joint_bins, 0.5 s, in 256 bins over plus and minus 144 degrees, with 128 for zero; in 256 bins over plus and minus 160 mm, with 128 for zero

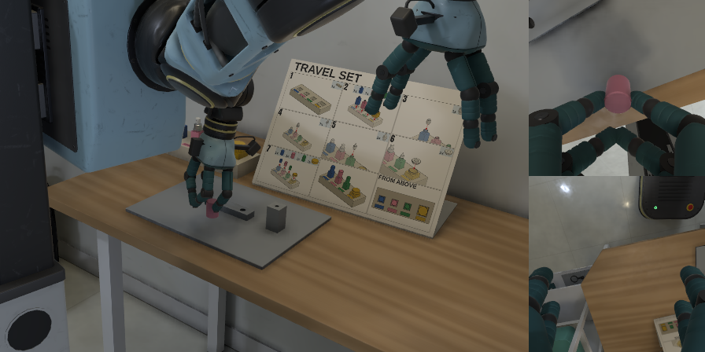R joints 50 129 -29 130 126 -94 -74, 259 -399 1137, 0 0 -100, 0 100 0, 112, tips 19 -66 131, 19 66 131, -19 66 131, -19 -66 131. L joints 69 29 -98 115 -103 85 -17, 296 56 832, -19 5 -98, -24 -97 0, 16, tips 19 17 129, 19 -15 130, -19 -5 126, -19 4 126. Torso joints 709. Base. Camera -348 -750 1350, 64 65 -41, 73 -68 6

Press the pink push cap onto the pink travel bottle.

128 128 128 128 128 128 128 255 128 128 128 128 128 128 128 128 128 128 128 128 132 142 131 125 133 129 111 4 128 128 128 128 128 128 128 128 128 128 128 128 128 128 128 128
